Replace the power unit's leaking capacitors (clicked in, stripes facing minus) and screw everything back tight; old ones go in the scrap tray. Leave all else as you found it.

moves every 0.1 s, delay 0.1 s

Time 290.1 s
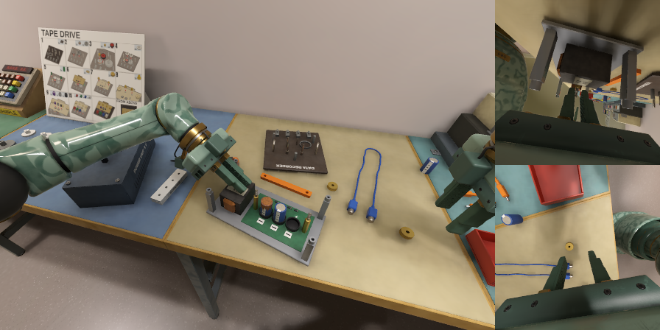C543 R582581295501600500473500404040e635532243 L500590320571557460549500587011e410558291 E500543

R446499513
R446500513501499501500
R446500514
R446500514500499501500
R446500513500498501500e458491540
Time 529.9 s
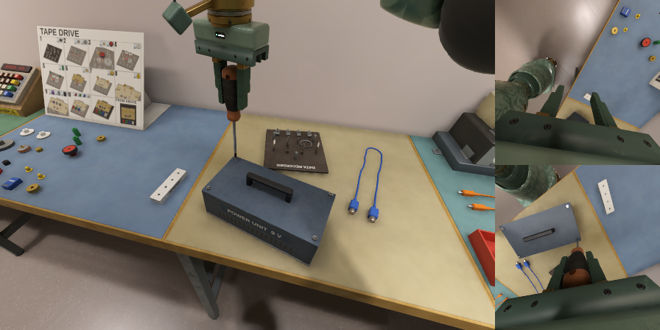C543 R494552337500600501418499558032e547506288 L410539303501600499500501600050e374516251 E500543

R500502501500550500500
R500502500500555500500
R500502500500556500500
R500502501499557500500
R500503501499557500500
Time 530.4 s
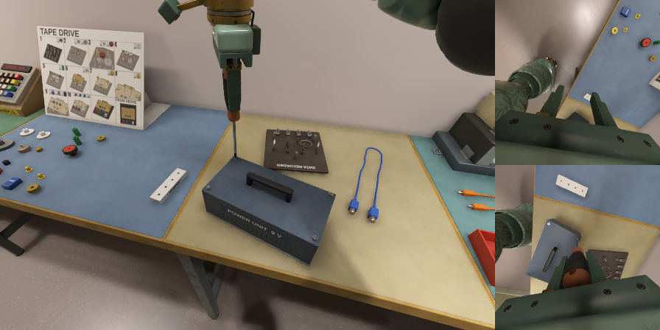C543 R494552338500600501479499598032e547506288 L410539303501600499500501600050e374516251 E500543

R500503501499557500500
R501502500499556500500
R501502500500556500500
R501502500500557500500
R501502500499557500500
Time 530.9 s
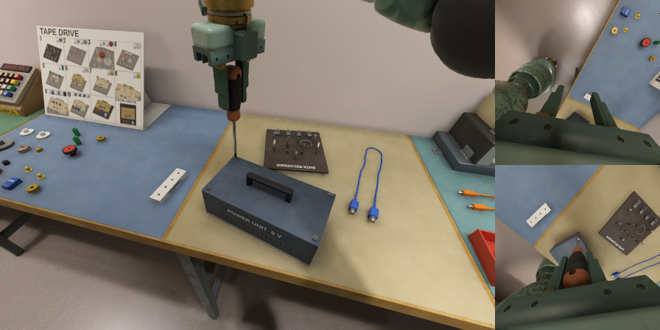C543 R494552338500600500572500570032e546507288 L410539303501600499500501600050e374516250 E500543

R501502500499556501500
R501502500499556500500
R501502500499557500500
R501502499499557500500
R501502499499556500500
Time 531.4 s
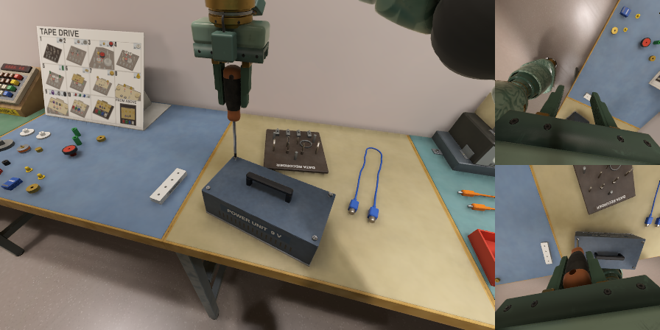C543 R495552338500600500594500466032e546507288 L410539303501600499500501600050e374516250 E500543

R501502499499556500500
R500502499499557500500
R500502499500557500500
R500502499500556500500e504506503
R500502499499556501500
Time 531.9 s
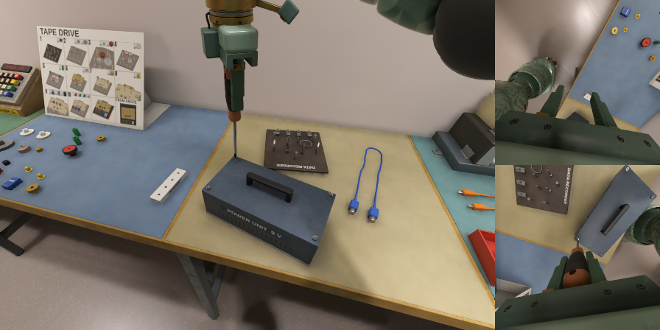C543 R495552338500600501521501402032e547507288 L410539303501600499500501600050e374516250 E500543

R500502499499555501500
R500502499499546501500
R500501499500533500500
R500497499500518500500
R500492500500505500500
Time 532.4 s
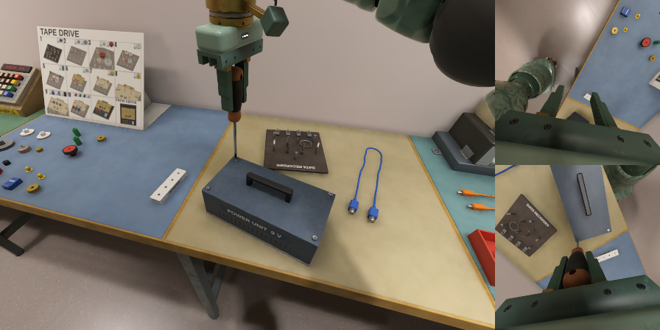C543 R495552338500600501441501419032e548509289 L410539303501600499500501600050e374516251 E500543

R500492500500490500500
R500496499500477500500
R500499500501462500500
R500499500501451500500
R500499500501446500500
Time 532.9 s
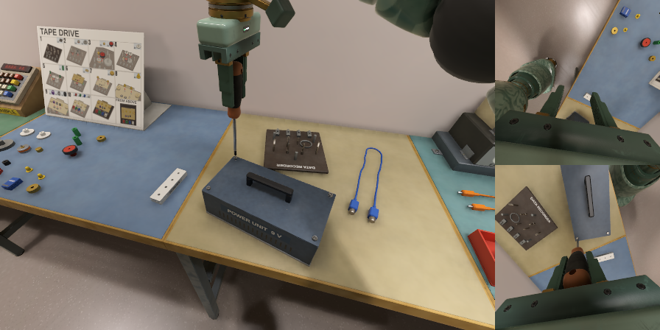C543 R495550338500600501463500407032e547508288 L410539303501600499500501600050e374516250 E500543

R500499500501445499500
R500499500501444499500
R500499500501444499500
R500499500501444500500
R500499500501444500500
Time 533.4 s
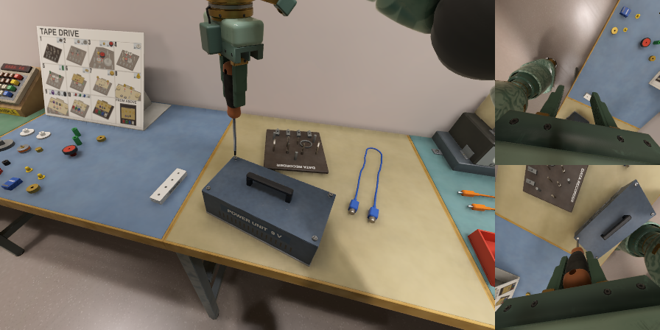C543 R495550338500600501558501419032e547507288 L410539303501600499500501600050e374516250 E500543

R499499500501444499500
R499499499501444499500
R499499499500444499500
R500499500500444500500
R500500499501444500500
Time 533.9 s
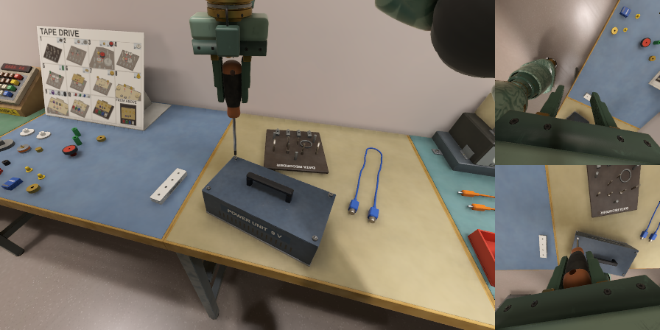C543 R494550338500600501600500506032e546507287 L410539303501600499500501600050e374516250 E500543

R500500499501444500500
R499499498501444499500
R499499499501444499500
R500499499500444500500
R501499498500444500500
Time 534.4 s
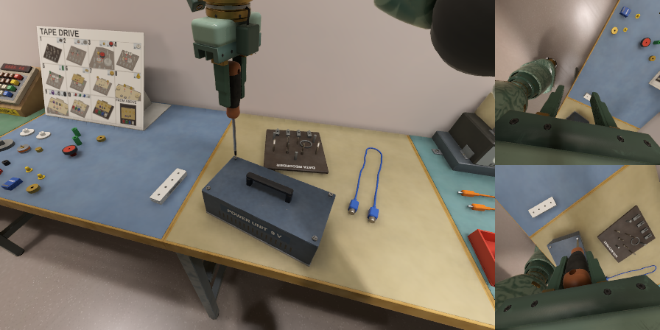C543 R494550338500600501548499588032e545506287 L410539303501600499500501600050e374516250 E500543

R500499498501444500500
R500499498501444499500
R500499498501444499500
R501499499500446499500
R501499499500456500500
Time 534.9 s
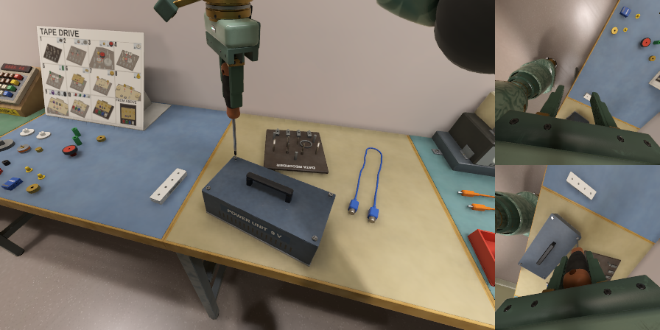C543 R494550337500600501460499592032e546506287 L410539303501600499500501600050e374516250 E500543

R501499499500468500500
R501499499500482500500
hold
hold
hold
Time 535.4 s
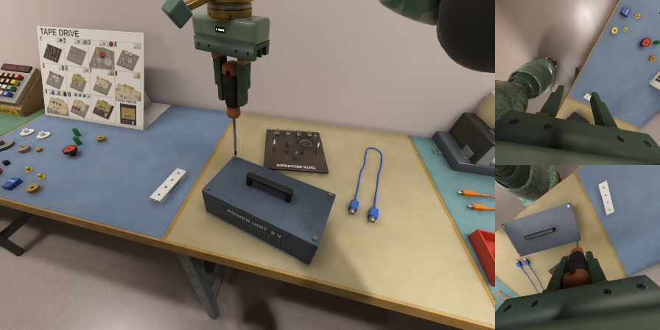C543 R494550337500600500415500553032e546506287 L410539303501600499500501600050e374516250 E500543

R500501499501500500500
R500503499
R500505499500500500500
R500506500500502500500
R500504500500511500500
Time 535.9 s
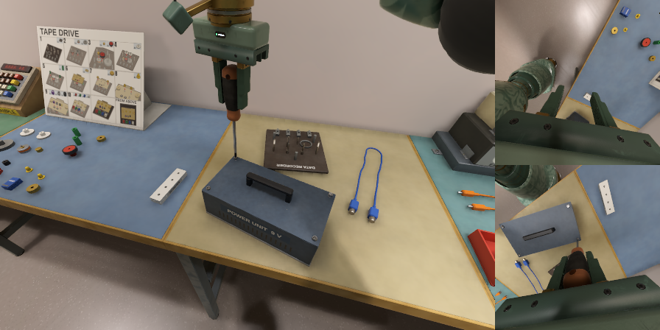C543 R494552337500600501415499553032e547506287 L410539303501600499500501600050e374516250 E500543

R500502500500523500500
R500502500500538500500
R500502501499549500500
R500502501499555500500
R500502501499557500500
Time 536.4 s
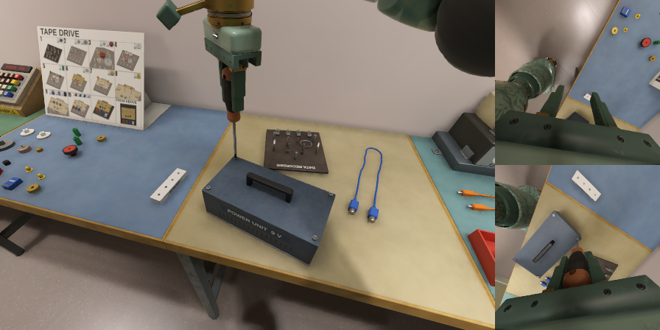C543 R494552338500600500460500592032e547507288 L410539303501600499500501600050e374516251 E500543

R500502500500557500500
R500502500500557500500
R500502501499556500500
R501502501499556501500
R501502500499557500500
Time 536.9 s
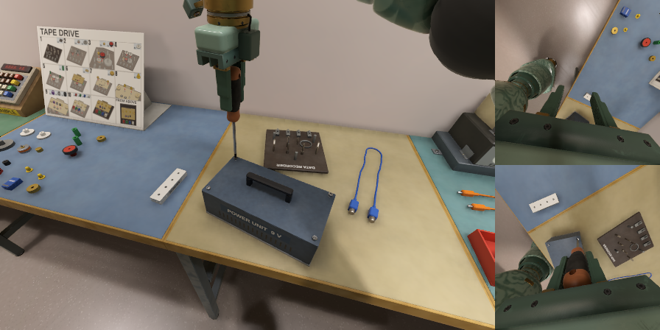C543 R494552338500600500556500583032e546507288 L410539303501600499500501600050e374516250 E500543

R501502500500557500500
R501502500499557500500
R501502500499557500500
R501502500499557500500
R501502500499556500500
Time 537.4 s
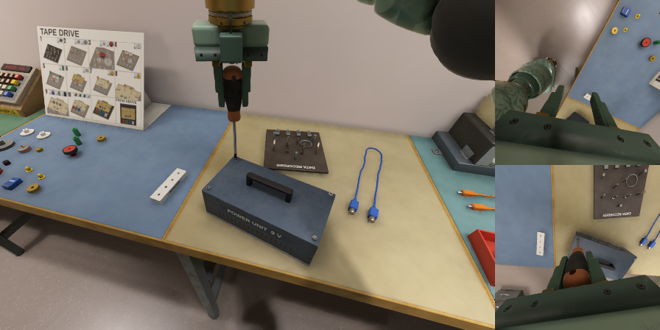C543 R494552338500600500600500506032e546507288 L410539303501600499500501600050e374516250 E500543

R501502499499556500500
R501502499500557501500
R501502499500557500500
R501502499499557500500
R500502499499557500500
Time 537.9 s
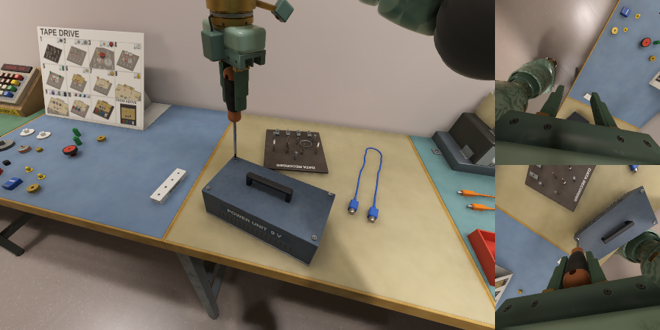C543 R495553338500600501550501413032e547508288 L410539303501600499500501600050e373516251 E500543

R500502499499556500500e503506502
R500502499499556501500
R501502499499555501500
R500502499500546501500
R500501499500533500500
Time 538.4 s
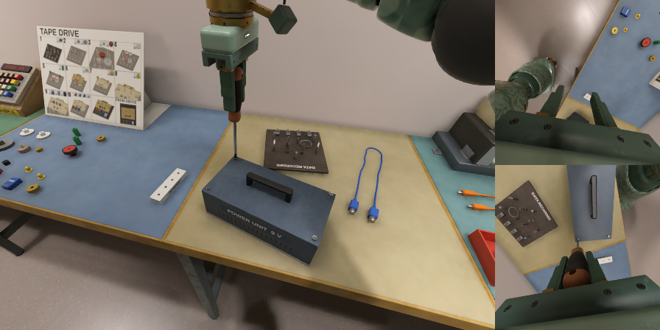C543 R495552338500600501455500411032e548509289 L410539303501600499500501600050e374516250 E500543

R500497500500518500500
R500492500500505500500
R500492500500491500500
R500496499500477500500
R500499499500462500500
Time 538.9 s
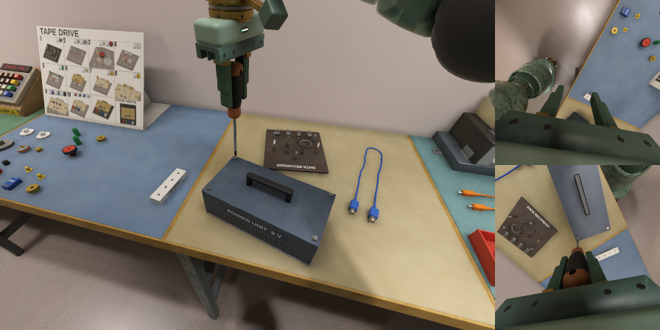C543 R495550338500600500445500417032e547508289 L410539303501600499500501600050e374516250 E500543

R501499500501451500500
R501499500501446499500
R500499500501444499500
R499499500501444500500
R499499501501444500500
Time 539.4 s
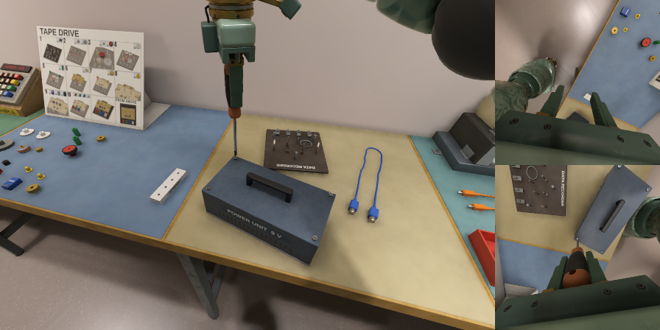C543 R495550338500600500532500405032e547507288 L410539303501600499500501600050e374516250 E500543

R500499501501444499500
R499499500501444499500
R499499499501444500500
R500499499501444500500
R500500500501445500500
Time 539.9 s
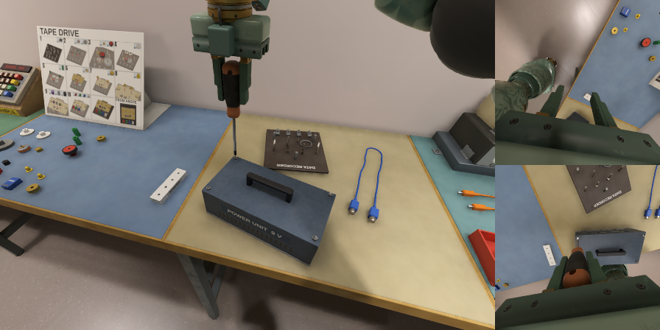C543 R495550338500600501597500476032e546507288 L410539303501600499500501600050e374516250 E500543

R499500499500445499500
R499499499500444499500
R499499499501444500500
R500499498501444500500
R500499498501444500500
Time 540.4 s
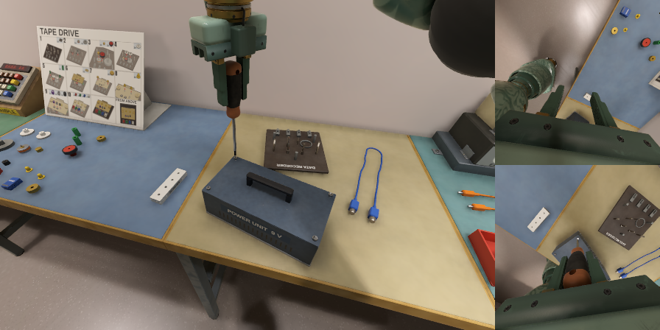C543 R494551338500600501572500569032e545507287 L410539303501600499500501600050e374516250 E500543

R500499499501444499500
R500499499501444499500
R500499498500444500500
R501499498500444500500
R501499498501444499500
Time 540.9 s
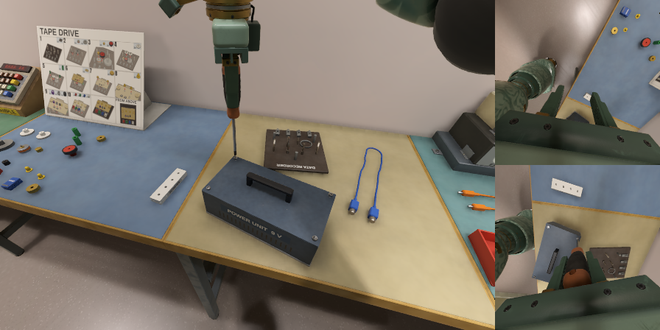C543 R494550338499600500480500598032e546506287 L410539303501600499500501600050e374516250 E500543

R501499499501446499500
R501499499500455500500
R501499499500467500500
R500499499500482500500
R500499499
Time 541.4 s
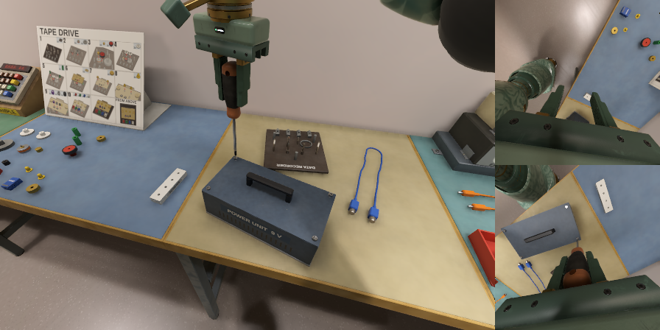C543 R494550337500600500416499555032e546506287 L410539303501600499500501600050e374516250 E500543

hold
hold
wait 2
R500501499
R500503500
R501505500
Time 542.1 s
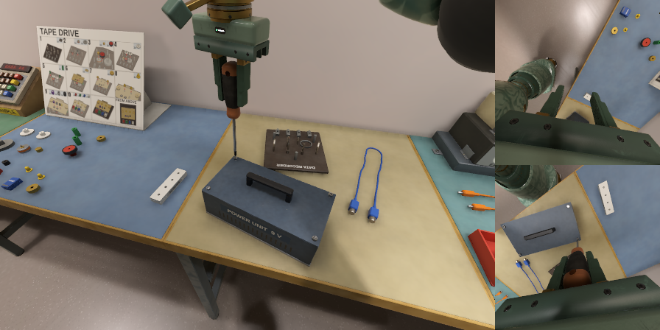C543 R494551337500600500415500553032e546506287 L410539303501600499500501600050e374516250 E500543

R501506499500501500500
R500504499500511500500
R500502500500523500500
R499502500500538500500
R499502500500549500500
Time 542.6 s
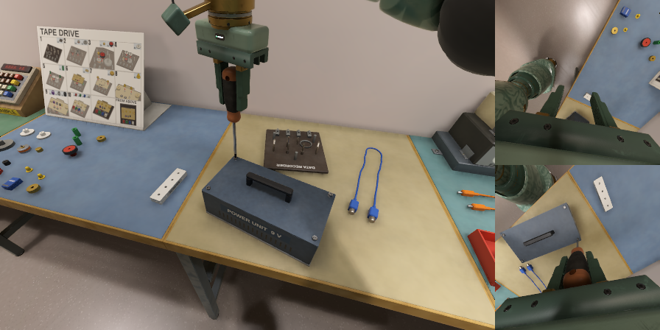C543 R494553337499600500421499562032e547507288 L410539303501600499500501600050e374516251 E500543

R499502500499555500500
R500502501499557500500
R500502501499557500500
R500502500500556500500
R500502500500556500500
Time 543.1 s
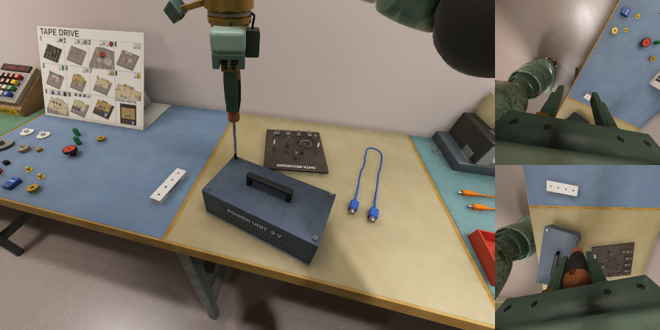C543 R494552338500600500500500600032e546507288 L410539303501600499500501600050e374516250 E500543

R501502501499557500500
R501502501499557500500
R501502500499557500500
R501502500500556500500
R501502500499556500500
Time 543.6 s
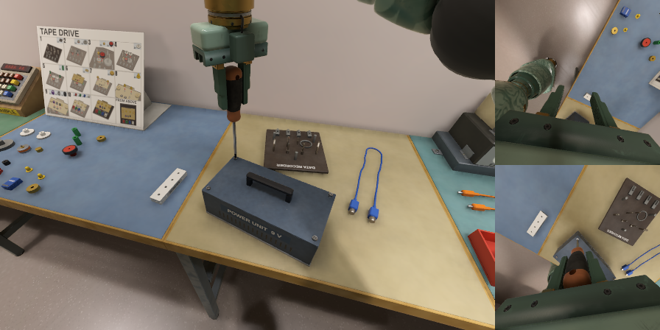C543 R494553338500600500589500545032e546507288 L410539303501600499500501600050e374516250 E500543

R501502500499557500500
R501502500499557500500
R501502499500556500500
R501502499500556500500
R501502499499557500500
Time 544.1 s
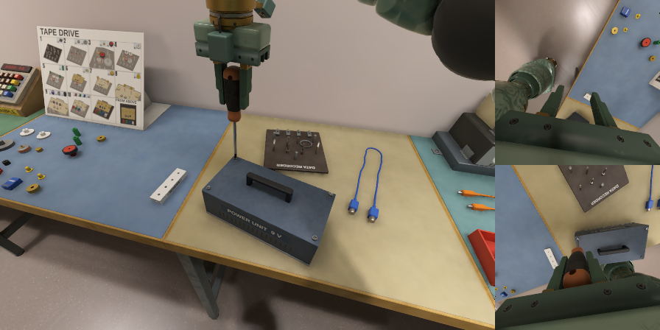C543 R495553338500600501586501448032e547507288 L410539303501600499500501600050e374516250 E500543

R501502500499557500500
R500502499499557500500e502505502
R500502499500556500500
R500502499499556500500
R500502499499555501500
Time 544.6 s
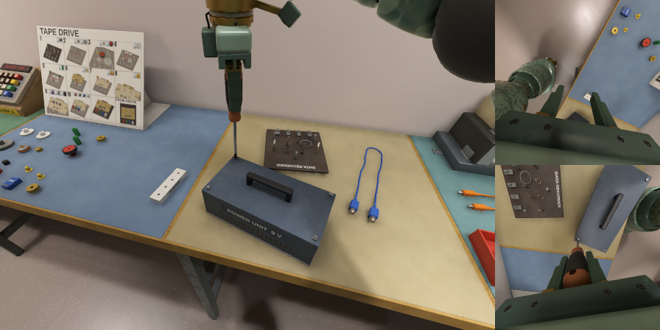C543 R495552338500600501502501400032e548508289 L410539303501600499500501600050e374515250 E500543

R500502499500546500500
R500501499500533500500
R500497500500518500500
R500493500500505500500
R501492500500491500500
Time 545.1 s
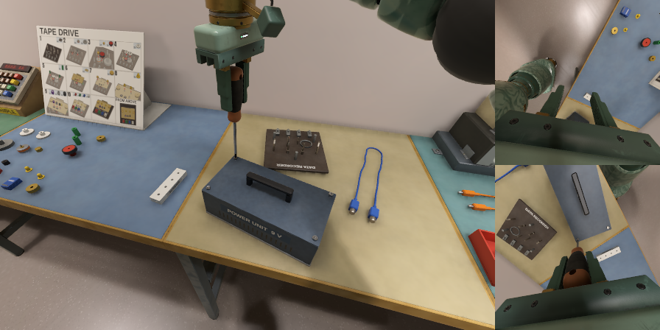C543 R495552337500600500437500422032e548508289 L410539303501600499500501600050e374515250 E500543

R500496499500477500500
R500499499501462500500
R500499500501451500500
R501498500501446499500
R500499500501444499500
